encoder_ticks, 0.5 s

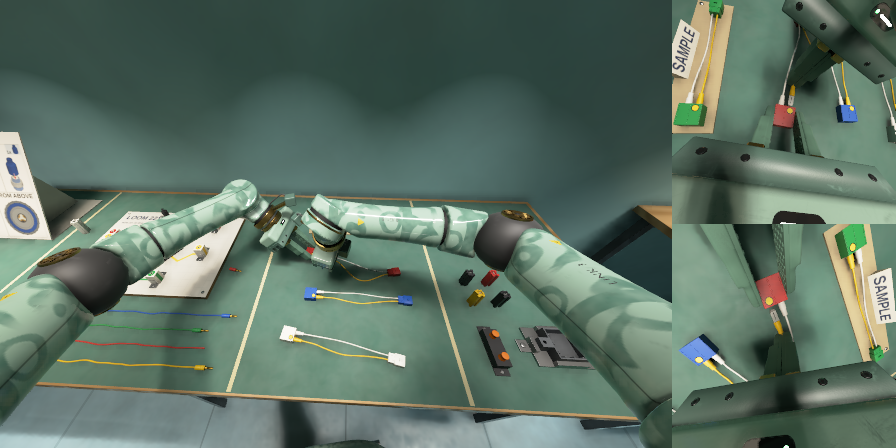R joints 81 15 -86 91 -159 107 158, 532 -37 30, 27 -6 -96, 86 -43 27, 0. L joints 79 18 -81 56 142 -83 120, 563 25 34, -23 -67 -70, -95 32 1, 26. Torso joints 270. Base. Camera 176 -9 508, 71 -7 -70, -10 -99 0
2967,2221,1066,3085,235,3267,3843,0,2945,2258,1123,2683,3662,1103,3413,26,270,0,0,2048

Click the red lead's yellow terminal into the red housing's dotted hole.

2972,2181,1053,3053,212,3268,3856,0,2945,2258,1123,2683,3662,1104,3413,0,270,0,0,2048
